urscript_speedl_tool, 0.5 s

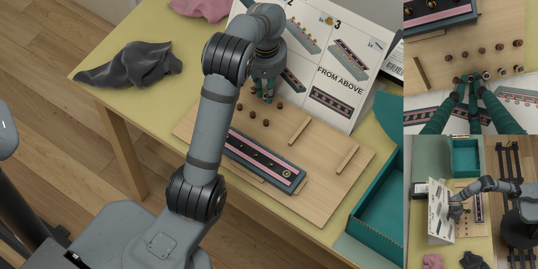R 46 1472 960, 1 100 0, -99 1 12, 19. Camera 2362, -7 86 50, 100 8 0

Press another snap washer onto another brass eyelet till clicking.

speedl(in_tool([0.002, -0.001, -0.016, 0.00, 0.00, 0.00]), a=5)
rq_move(236)
